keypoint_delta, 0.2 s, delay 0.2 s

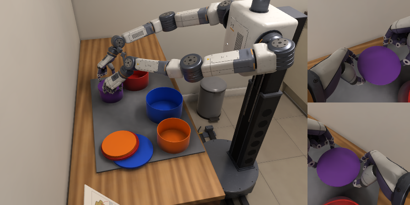R -281 841 1217, 11 96 -27, -93 1 -36, 43, tips 10 7 124, 13 86 125, 6 44 68, -10 41 60, -22 40 55. L -236 838 1100, -12 96 24, 93 2 38, 44, tips 9 -5 124, 13 -86 125, 6 -44 67, -10 -42 60, -21 -40 54. Base. Camera 935, -1 64 77, 100 1 0

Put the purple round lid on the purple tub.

R497504506497499497505499499t506501501i502500501m500500503r500501501l501500501 L505503495494500500502500504t499500500i500501500m500500501r499501501l500500500 B500500500
